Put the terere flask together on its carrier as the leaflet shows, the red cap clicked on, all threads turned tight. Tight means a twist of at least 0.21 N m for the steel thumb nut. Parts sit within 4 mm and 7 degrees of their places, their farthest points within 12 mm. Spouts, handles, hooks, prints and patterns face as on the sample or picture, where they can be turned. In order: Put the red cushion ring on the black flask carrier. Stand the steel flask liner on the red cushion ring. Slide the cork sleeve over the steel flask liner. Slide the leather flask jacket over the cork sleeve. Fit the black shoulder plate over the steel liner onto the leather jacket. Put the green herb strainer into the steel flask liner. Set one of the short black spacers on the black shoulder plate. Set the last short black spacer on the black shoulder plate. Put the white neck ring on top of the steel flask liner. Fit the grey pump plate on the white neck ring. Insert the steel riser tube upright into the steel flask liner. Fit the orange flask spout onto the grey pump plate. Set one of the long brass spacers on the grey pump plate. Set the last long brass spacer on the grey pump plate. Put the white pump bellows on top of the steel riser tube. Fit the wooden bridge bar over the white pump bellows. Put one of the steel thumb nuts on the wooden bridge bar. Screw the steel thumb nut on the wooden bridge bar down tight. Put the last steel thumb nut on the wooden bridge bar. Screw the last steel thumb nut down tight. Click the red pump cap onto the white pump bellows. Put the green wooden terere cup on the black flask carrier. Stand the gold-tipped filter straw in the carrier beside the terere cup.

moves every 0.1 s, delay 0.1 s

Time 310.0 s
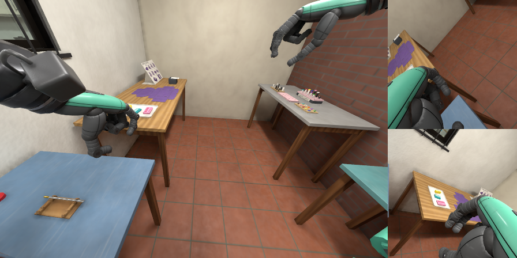C534 R559506347472594520424466556031t515524624i524569626m506569625r490540566l478539559e617534279 L459550305500600502468502405029t516483610i516423611m506456574r490460566l478461559e389552250 E481527

L439500473499484500500t500501500i500500499m500499500r500500499l501500500e472494436
L439500474499484500500t501495499i501505499m500500499r500500498l500499499
L440499475499484501500t501503497i500496498m500500502r500500501l500500501
L448499478499487501500t500502497
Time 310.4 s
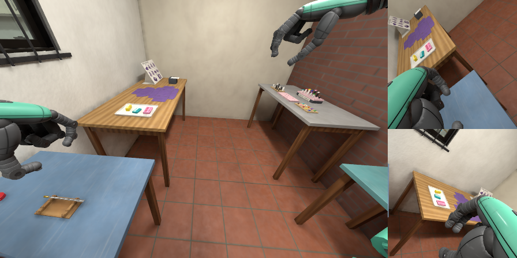C534 R559506347472594520424466556031t515524624i524569626m506569625r490540566l478539559e617534280 L433550293500600502490502400027t516482610i516424610m506456573r490460565l479461559e377550223 E481527

L457500481499489500500
L462500483499490500500
L458499483500489501500e522438425
L452498480500487501500e531446433
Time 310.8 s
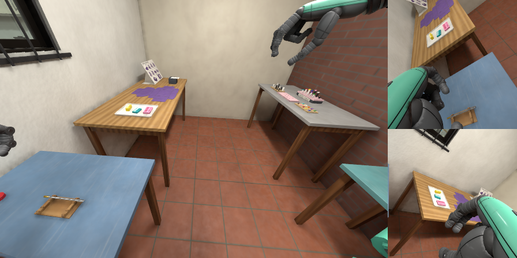C534 R559506347472594520424466556031t515524624i524569626m506569625r490540566l478539559e617534280 L414550285500600501508501400030t516484607i516422607m506456575r490460566l479461560e377536193 E481527

L445498476501485500500e533466445
L441500475500485500500e530478459
L439499475500484500500
L439500474500484500500
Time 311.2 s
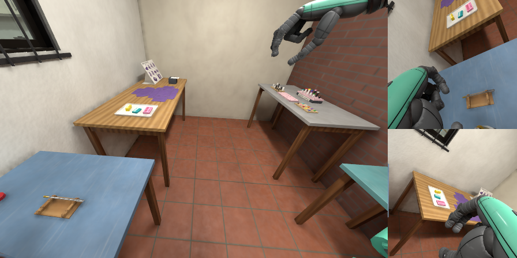C534 R559506347472594520424466556031t515524624i524569626m506569625r490540566l478539559e616534280 L391549276499600501527501404030t516484607i516422607m506456575r490460566l479461560e389519169 E481527

L439501474500484500500
L440504475499484500500
L441510475499483500500
L442517476499483500500
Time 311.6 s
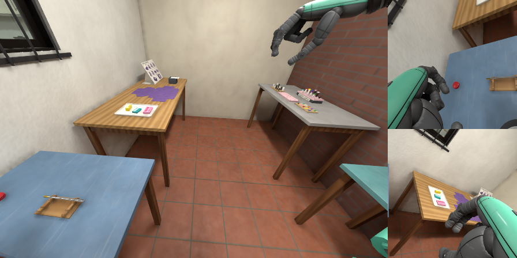C534 R559506347472594520424466556031t515524624i524569626m506569625r490540566l478539559e617534280 L366550265500600501549501413030t516484607i516422607m506456575r490460566l479461560e396516162 E481527

L443524476499483501500
L447531478500483501500
L451537480500483500500
L454543481499483500500
